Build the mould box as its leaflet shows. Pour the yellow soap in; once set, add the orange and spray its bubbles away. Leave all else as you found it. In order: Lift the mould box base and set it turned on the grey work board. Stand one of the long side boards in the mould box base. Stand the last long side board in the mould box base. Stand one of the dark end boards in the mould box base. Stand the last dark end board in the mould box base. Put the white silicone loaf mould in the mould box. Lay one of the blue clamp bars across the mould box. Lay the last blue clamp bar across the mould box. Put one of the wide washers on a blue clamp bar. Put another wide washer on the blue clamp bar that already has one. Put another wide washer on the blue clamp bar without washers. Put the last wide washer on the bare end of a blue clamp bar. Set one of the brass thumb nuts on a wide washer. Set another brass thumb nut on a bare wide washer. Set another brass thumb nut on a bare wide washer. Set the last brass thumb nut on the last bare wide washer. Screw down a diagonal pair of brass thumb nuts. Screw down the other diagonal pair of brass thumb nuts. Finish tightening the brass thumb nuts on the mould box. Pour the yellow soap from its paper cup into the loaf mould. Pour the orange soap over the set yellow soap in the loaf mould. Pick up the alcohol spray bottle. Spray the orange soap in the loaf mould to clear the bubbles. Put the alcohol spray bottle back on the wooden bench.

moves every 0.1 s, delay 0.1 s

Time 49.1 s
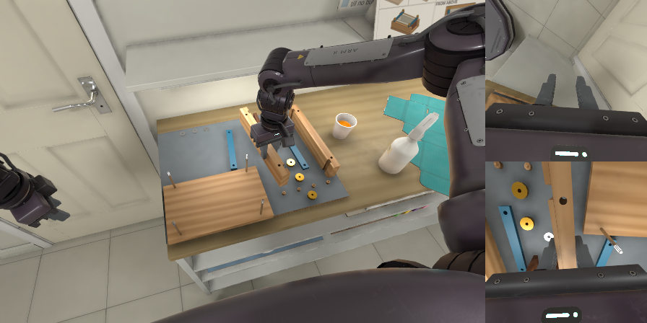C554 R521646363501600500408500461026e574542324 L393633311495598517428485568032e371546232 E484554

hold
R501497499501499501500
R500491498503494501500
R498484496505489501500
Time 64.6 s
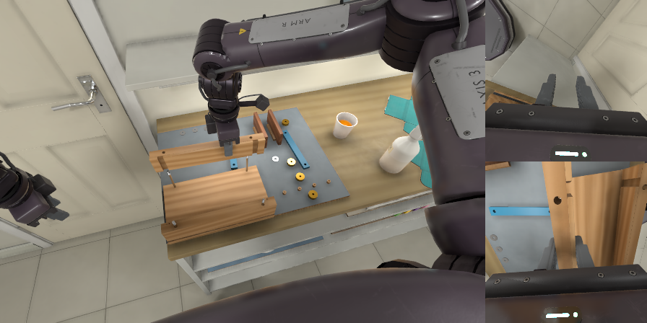C554 R490628353500600501523501403026e556533325 L393632311495598517428485568032e372545232 E484554

hold
R502498499500500501500
hold
hold
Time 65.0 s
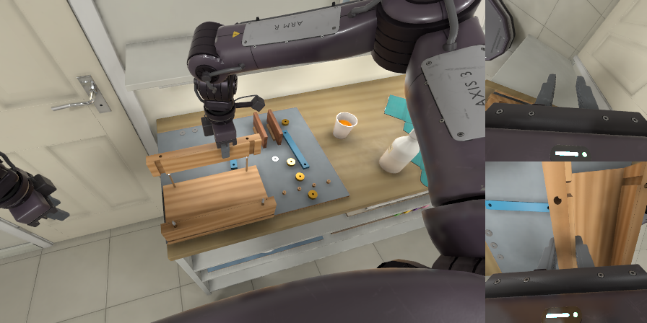C554 R488628352500600500526500403026e553533325 L393632311495598517429485568032e371545232 E484554

R501500499499500501500
R502502499
R503503499
R502503499
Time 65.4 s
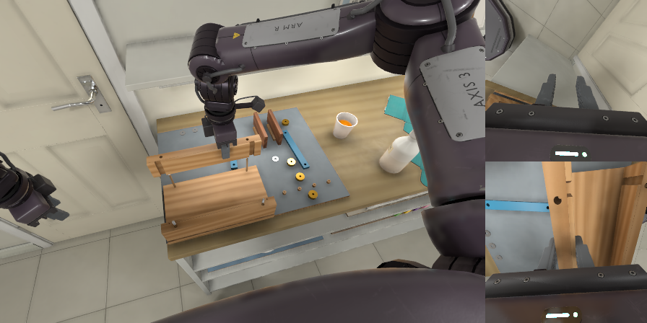C554 R488629352500600500526500403026e553534325 L393632311495598517428485568032e372545232 E484554

R502503499
R501503499
R501503498
R501504498
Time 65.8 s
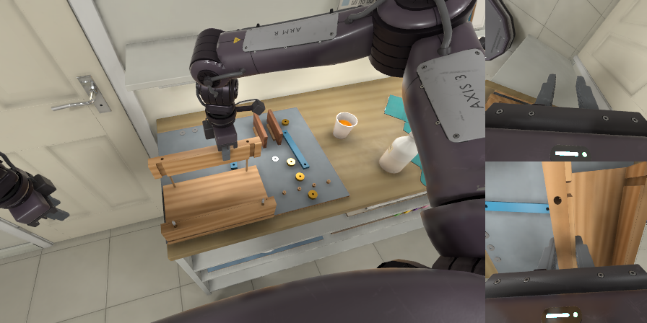C554 R488631352500600500526500403026e553535325 L393632311495598517428485568032e371545232 E484554

R502504499
R502503499
R501503499
R501503499
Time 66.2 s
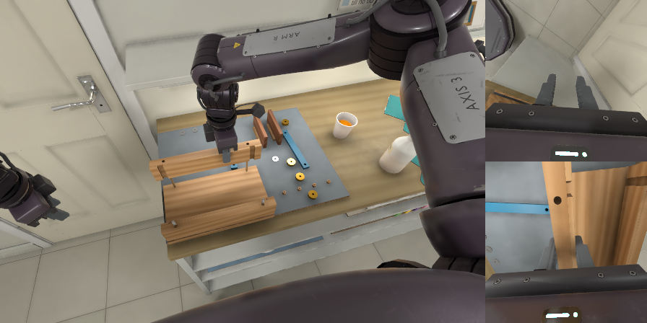C554 R489634352500600500526500403026e553536326 L393632311495598517428485568032e371545232 E484554

R501501499e495499500
hold
hold
hold
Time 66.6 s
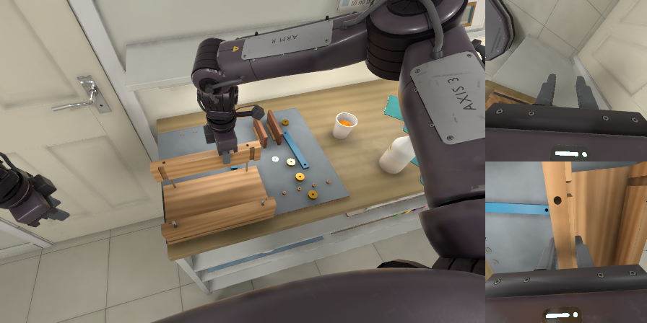C554 R489635352500600500526500403026e552536326 L393632311495598517428485568032e371545232 E484554

hold
hold
R502498499
hold
R502498499
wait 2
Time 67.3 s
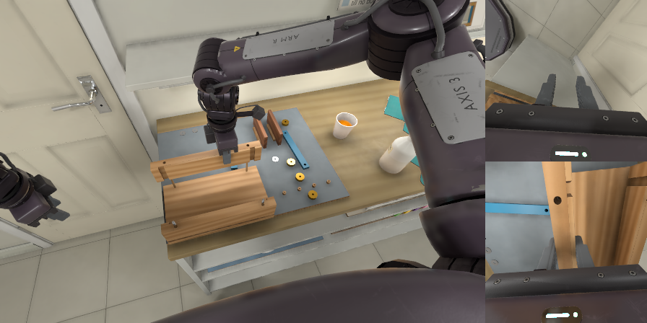C554 R489635352500600500526500403026e553536326 L393632311495598517428485568032e371545232 E484554

R502504499
R502510499
R502514499
R502514499
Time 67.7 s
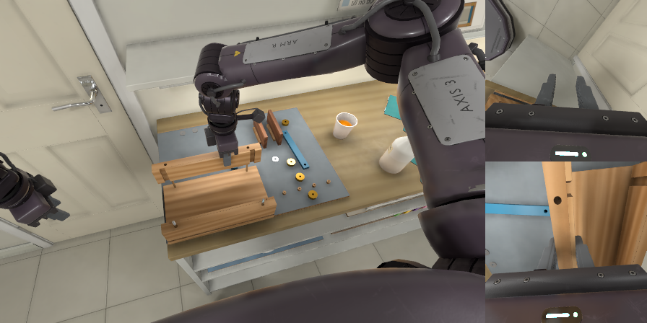C554 R489638352500600500526500403026e553538326 L393632311495598517428485568032e372545232 E484554

R502514499
R502513499
R502513499
R502513499
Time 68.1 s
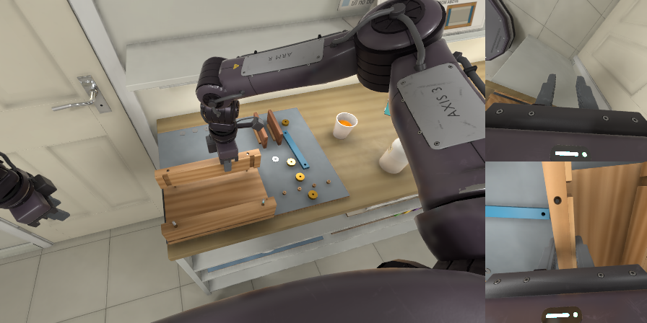C554 R489645352500600500526500403026e552542326 L393632311495598517428485568032e372545232 E484554

R502513499
R502511499
R502508499
R502505499
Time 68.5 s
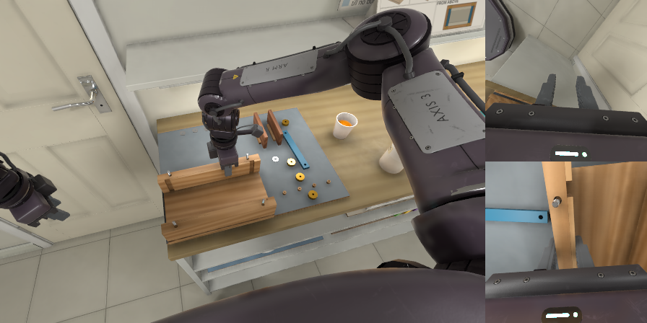C554 R489651352500600500526500403026e550546327 L393632311495598517428485568032e372545232 E484554

R502502499
hold
hold
R502499499500500500511
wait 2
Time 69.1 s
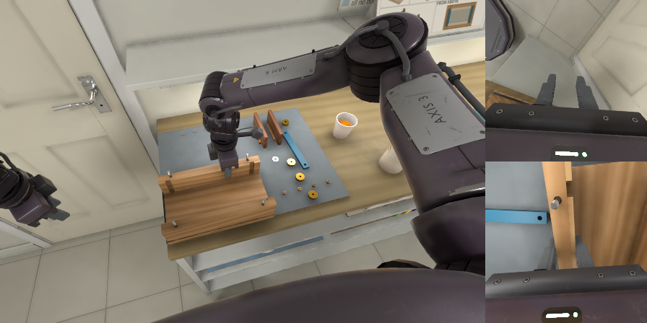C554 R489652352500600500526500403026e550547327 L393632311495598517428485568032e372545232 E484554

hold
R501499499500500500500
hold
R501495499
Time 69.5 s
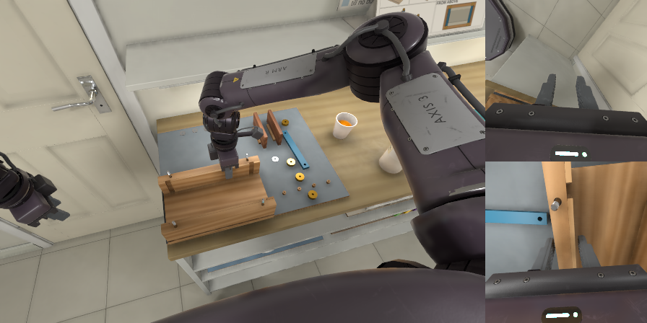C554 R489652352500600500526500403037e550547327 L393632311495598517428485568032e371545232 E484554

R501485499
R501475499
R501469499e502482498
R502472499501499501491e504483498
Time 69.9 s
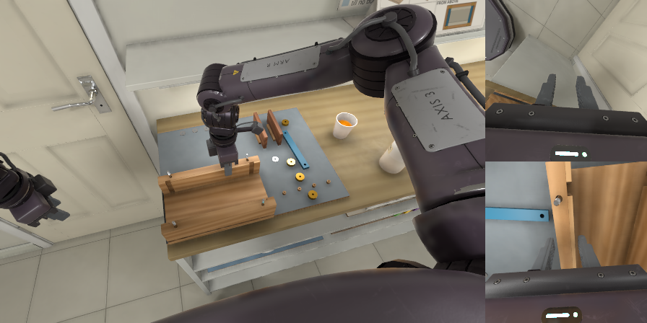C554 R489646352500600500526500403037e551544327 L393632311495598517428485568032e371545232 E484554

R503478500501496503500e509488498
R506485501502491506500e518492498
R510488501504486509500
R516488501506482510500
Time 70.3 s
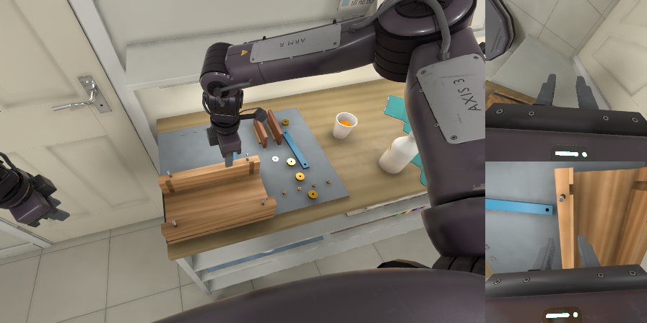C554 R490636352495600501533503406037e557537326 L393632311496598517428485568032e372545232 E484554

R524487499508478511500
R529487499511476510500
R532489501513475508500
R532493505514475505500
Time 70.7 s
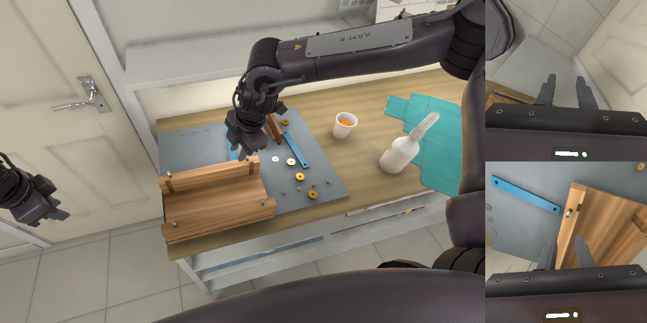C554 R499631353478597510559521422028e578534321 L393632311495598517429485568032e371545232 E484554

R530499510515475502500
R526504515516476498500e527514487
R523508520516476495500e518518492
R519513526516477492500e507513498
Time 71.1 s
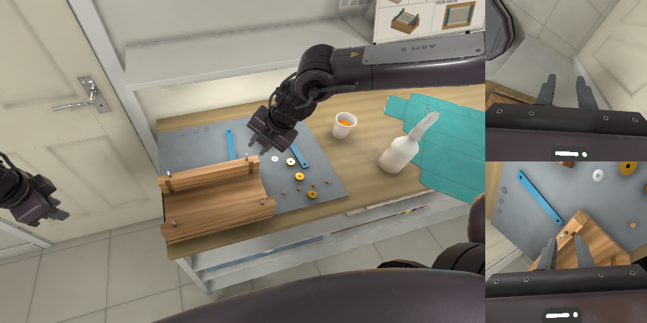C554 R511630358469593521582537456028e595537313 L393632311495598517428485568032e371545232 E484554

R514516530517478490500e496512505
R509518533517479488500e488509510
R506518536516480486500e481509514
R504517536515482484500e478511515
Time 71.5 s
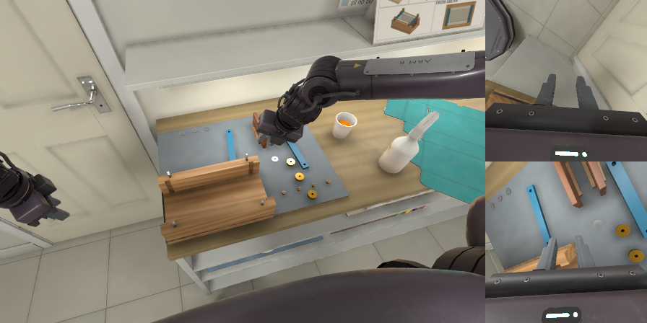C554 R518637371473590534595530495028e596542313 L393632311495598517429485568032e371545232 E484554

R503515532513485484500e475508515
R502510525510488487500e477505513
R502506517507492490500e483502508
R502503509504495494500e488502506
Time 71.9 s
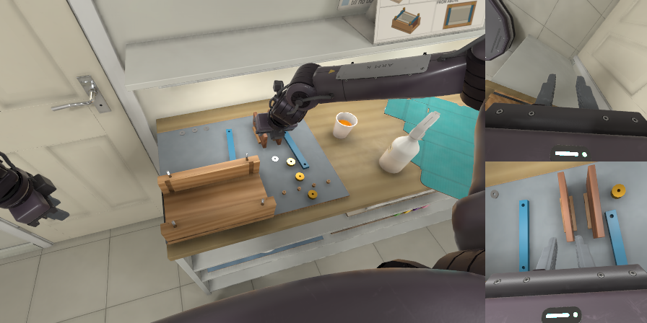C554 R519644385484588546597506522028e587545319 L393632311495598517428485568032e371545232 E484554

Re494502503
R501499499
hold
hold
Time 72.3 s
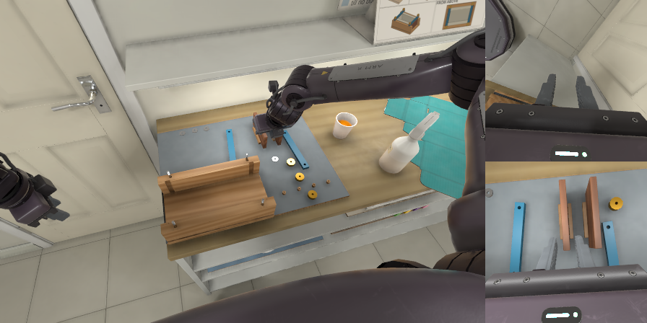C554 R520645388487587548596500527028e584546320 L393632311495598517428485568032e371545232 E484554

R499507503
R498514507
R498516508e491517506
R499514508e493517504
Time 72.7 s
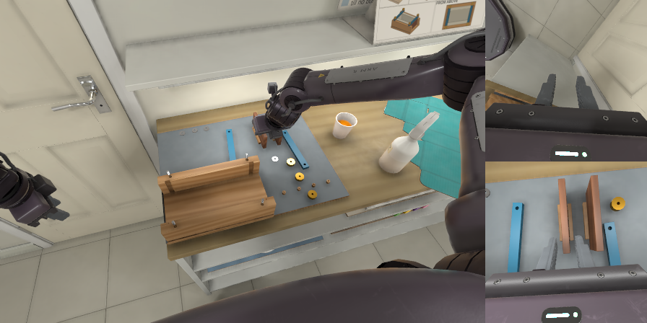C554 R519648389487587548596500527028e582548321 L393632311495598517428485568032e371545232 E484554

R499513507
R499510505
R500505502501501500500
hold
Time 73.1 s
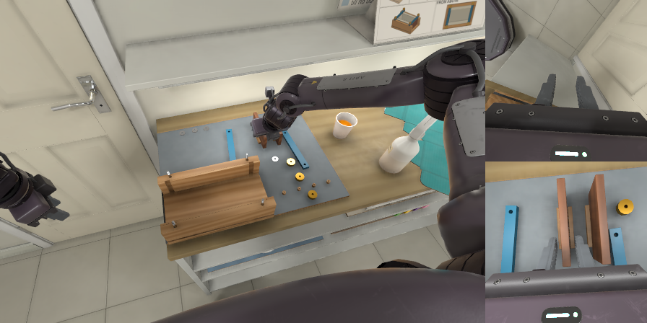C554 R518654393487587548596500527028e580553322 L393632311495598517429485568032e371545232 E484554

hold
R501499499500500500472
hold
hold
hold
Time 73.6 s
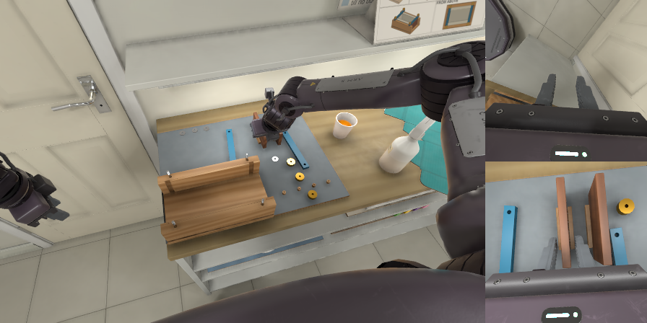C554 R518655393487587548597500526028e579553323 L393632311495598517428485568032e371545232 E484554

hold
hold
R501498499
R501494500
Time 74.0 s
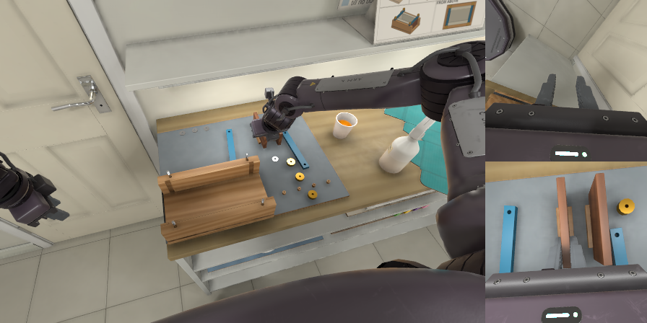C554 R518655393487587548597500526011e579553323 L393632311495598517428485568032e371545232 E484554

R500490500
R501490499
R501492498
R501494499
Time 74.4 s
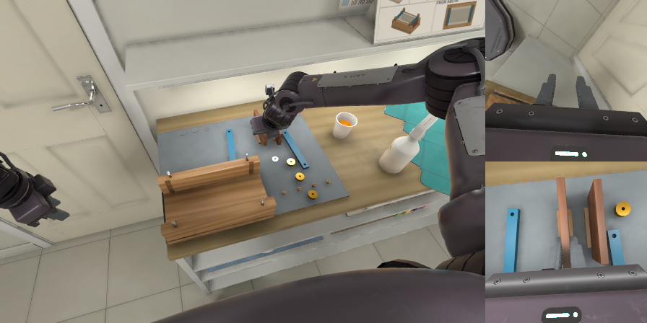C554 R518652393487587548597500526011e580552322 L393632311495598517428485568032e371545232 E484554

hold
hold
hold
hold
R497494491500500502500
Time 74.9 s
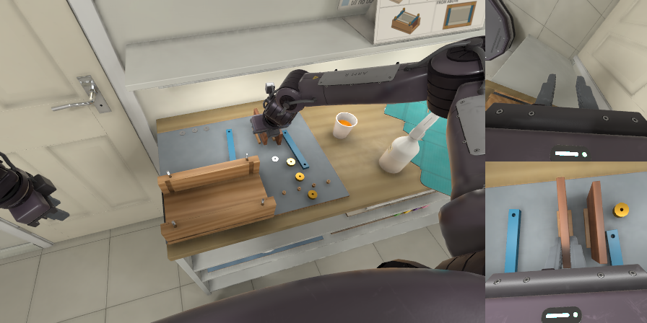C554 R518651393487587548597500526011e581551322 L393632311495598517428485568032e371545232 E484554

R493487482500500503500
R492479475500500503500
R492473470500500504500
R493468470500500505500
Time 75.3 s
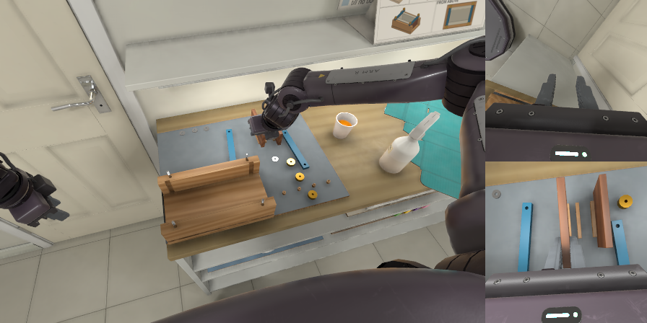C554 R515644385484586548596504526011e585549320 L393632310495598517429485568032e371545232 E484554

R495466472499500504500e515487491
R496465473499500503500e513486491
R494465473500500503500e510486492
R490467473500500503500
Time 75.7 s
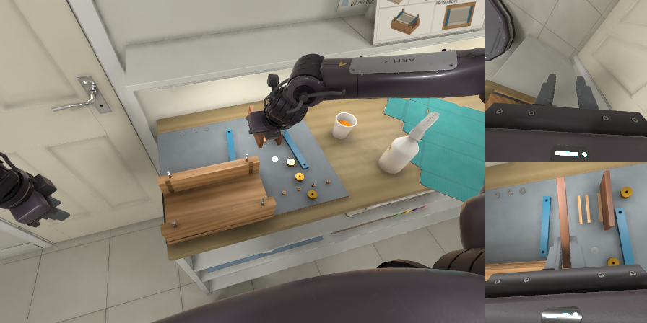C554 R512630373479585548596510526011e593544316 L393632311495598517428485568032e371545232 E484554

R486469472
R480475471
R474480471
R470486471
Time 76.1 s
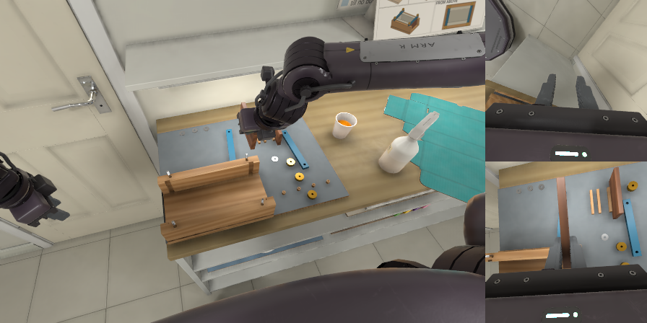C554 R505617361477585548596512526011e593538315 L393632311495598517428485568032e371545232 E484554

R468492471e466488514
R468497471e460490514
R468500472500500499500e457492513
R467503472500499498500
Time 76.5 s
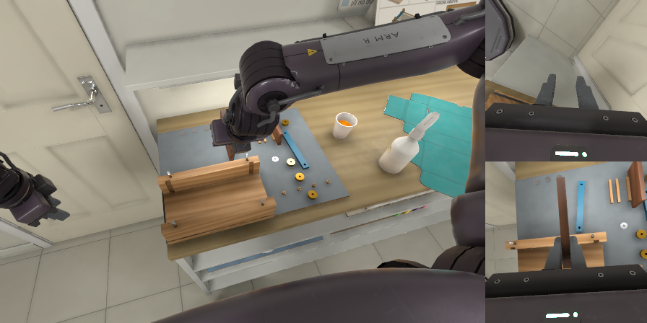C554 R491615348477585548596511526011e579533320 L393632311495598517428485568032e371545232 E484554

R467505473500500498500
R467508473500500498500e449499506
R468509473e446489498
R469511473500500498500e445490494
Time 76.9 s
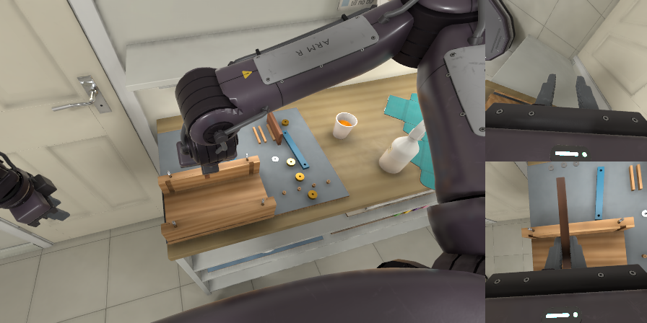C554 R475618337480586548596508526011e557531324 L393632311495598517428485568032e371545232 E484554

R470513473500500497500e445493490
R471516473500500497500e446498487
R473517474501500498500e450500484
R476518474500500498500e454500481
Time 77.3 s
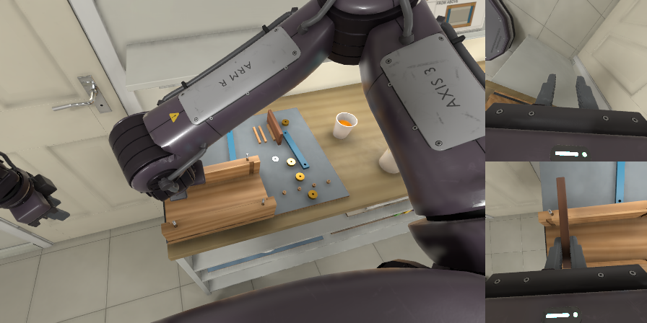C554 R462624325484586548597504526011e533527320 L393632311495598517428485568032e372545232 E484554

R480518478500500497500
R488516485
R496514492
R500508498500499500500
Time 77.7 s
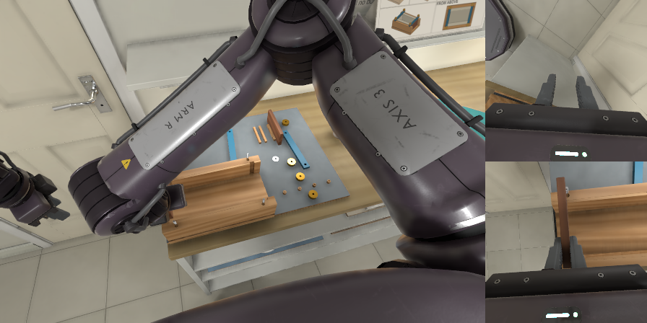C554 R454632318487587548597500526011e517530314 L394632311496598517428485568032e372545233 E484554

hold
hold
hold
hold
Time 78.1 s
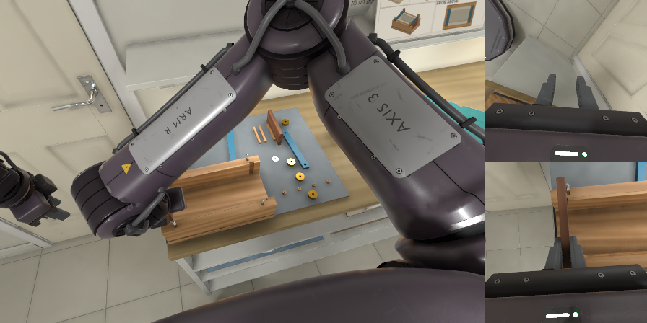C554 R454634317487587548596500526011e515531313 L393632311495598517428485568032e372545232 E484554

R502501499501501500500
R502503499
R502504499
R502503499
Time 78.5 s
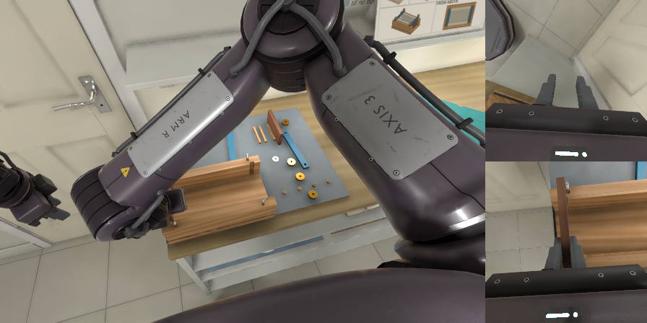C554 R454635317487586549597500525011e515532313 L393632311495598517428485568032e372545232 E484554

R501503499
R501503499
R501503499
R502503499
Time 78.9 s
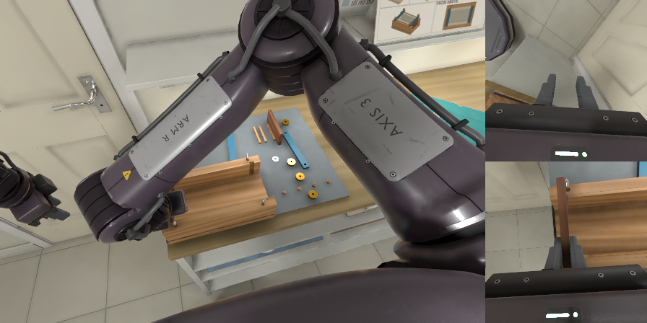C554 R454637317487586549597500525011e514533313 L393632311495598517428485568032e372545232 E484554

hold
hold
hold
R501505499
R501511499
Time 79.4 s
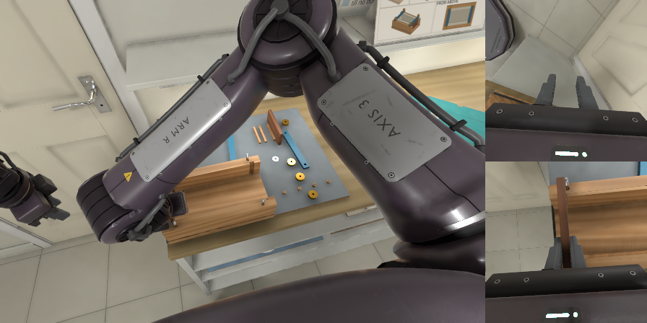C554 R454638317487586549597500526011e514534313 L393632311495598517428485568032e372545232 E484554

R501513499
R501513499e499515503
R501514499e503520506
R502513500
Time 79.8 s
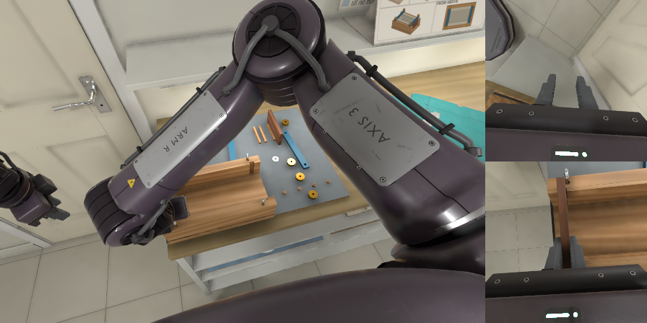C554 R454643317487586549597500526011e513539314 L394632311495598517428485568032e372545233 E484554

R502511500
R501510499
R501508498e501509501
R501505499e502510502
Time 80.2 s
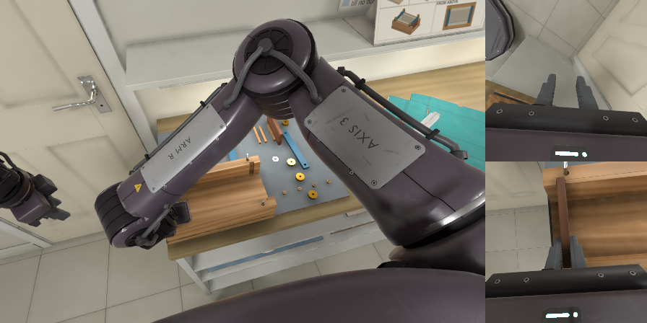C554 R454649317487586549597500525011e512544314 L393632311495598517428485568032e372545232 E484554

Re503507502
hold
hold
hold
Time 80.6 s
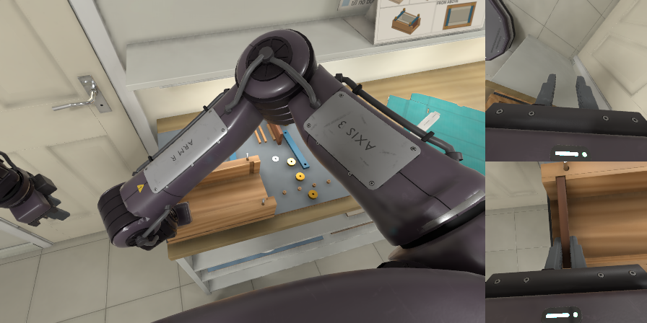C554 R454650317487586549597500526011e513547315 L393632311495598517428485568032e372545232 E484554

R501499499500500500513
hold
hold
hold
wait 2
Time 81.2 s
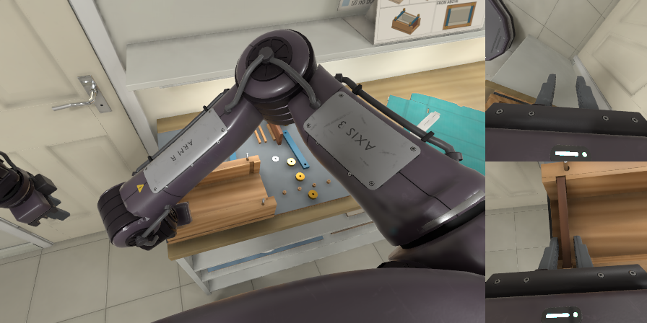C554 R454650317487586549597500526024e513547315 L393632311495598517428485568032e372545232 E484554

R502498498
R503491494
R504482489
R505475486
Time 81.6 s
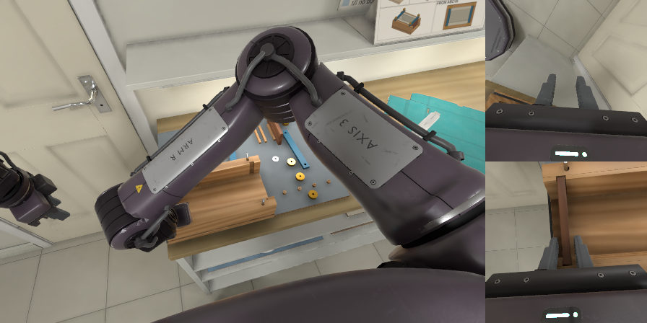C554 R454648316487586549597500526024e513546315 L394632311495598517428485568032e372545232 E484554

R506473485500501500504
R506478491499503502500e503483499
R508486498499505505500e508484502
R512491508498510509500e517485507
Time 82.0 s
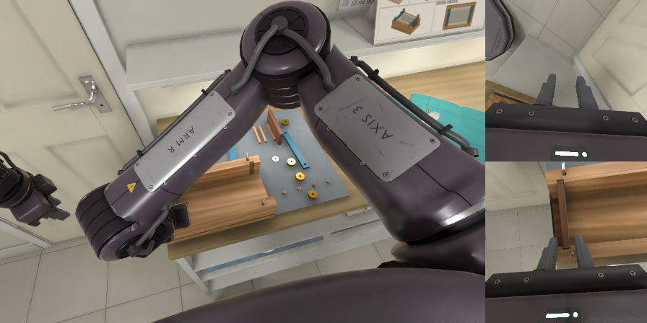C554 R456638311486587548597503523028e514539315 L393632311495598517428485568032e372545233 E484554

R516492517496515513500e528491513
R520492524494520516500e539498518
R523492529493523517500
R524491532493524517500
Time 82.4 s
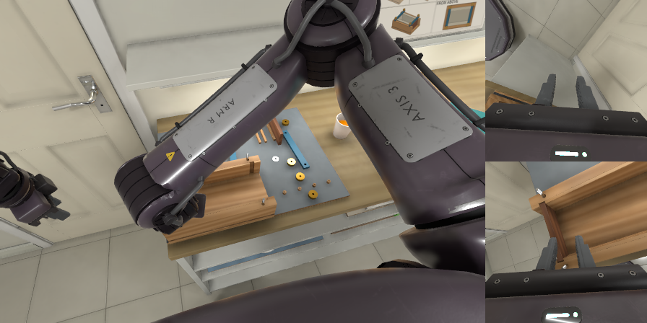C554 R464635320481586547597524496028e527535320 L394632311495598517428485568032e372545233 E484554

R524492532493525517500e552508513
R524493533493526516500e551511509
R525494534493526515500
R526495534493525515500
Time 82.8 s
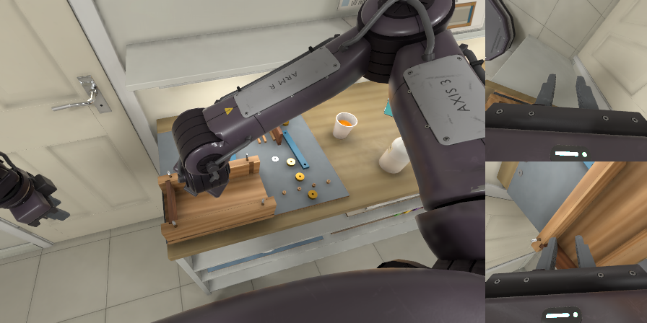C554 R474631335477586546579544457028e549538326 L393632311495598517428485568032e371545232 E484554

R527495534493525515500
R527496533492526515500
R527498532492527514500
R528499533493527514500
